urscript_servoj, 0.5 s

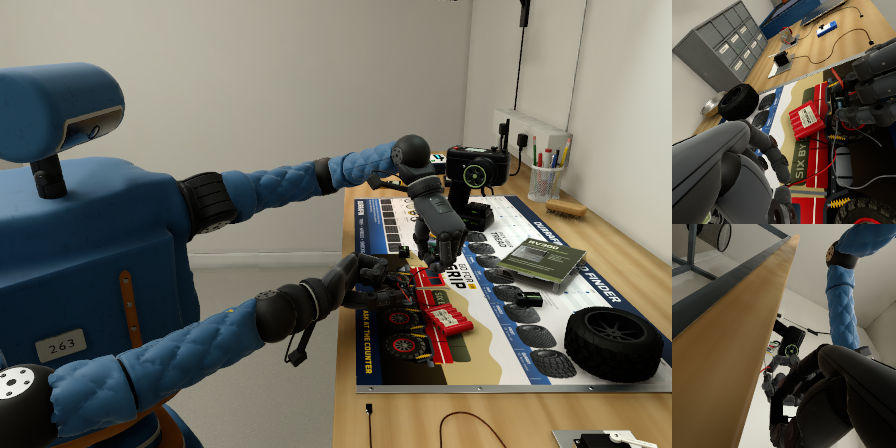R joints 90 -17 -90 72 -27 -7 29, 488 383 955, 68 72 -14, -68 70 22, 10, tips 12 28 123, 25 65 125, 6 45 63, -14 42 57. L joints -42 82 74 109 93 -73 1, 471 505 938, -2 -4 -100, -98 19 1, 0, tips 17 -36 108, 25 -54 109, 6 -45 64, -14 -42 56. Torso joints 209. Camera 907 -133 1333, -69 63 -37, 68 73 -3
servoj([1.5758, -0.2944, -1.5735, 1.2630, -0.4654, -0.1279, 0.5118]) # right
rq_move(228) # right
set_thumb([0.012, 0.028, 0.123]) # right
set_index([0.025, 0.065, 0.125]) # right
set_middle([0.006, 0.045, 0.063]) # right
set_ring([-0.014, 0.042, 0.057]) # right
servoj([-0.7308, 1.4261, 1.2980, 1.8993, 1.6295, -1.2817, 0.0220]) # left
rq_move(255) # left
set_thumb([0.017, -0.036, 0.108]) # left
set_index([0.025, -0.054, 0.109]) # left
set_middle([0.006, -0.045, 0.064]) # left
set_ring([-0.014, -0.042, 0.056]) # left
set_torso([0.209])

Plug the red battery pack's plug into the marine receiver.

servoj([1.5470, -0.2994, -1.5917, 1.2869, -0.5171, -0.2516, 0.4512]) # right
rq_move(255) # right
set_thumb([0.019, 0.053, 0.115]) # right
set_index([0.023, 0.040, 0.115]) # right
set_ring([-0.013, 0.042, 0.057]) # right
servoj([-0.7107, 1.5810, 1.2638, 1.6398, 2.0091, -1.3915, -0.1320]) # left
set_thumb([0.018, -0.044, 0.104]) # left
set_index([0.024, -0.046, 0.105]) # left
set_ring([-0.013, -0.043, 0.056]) # left
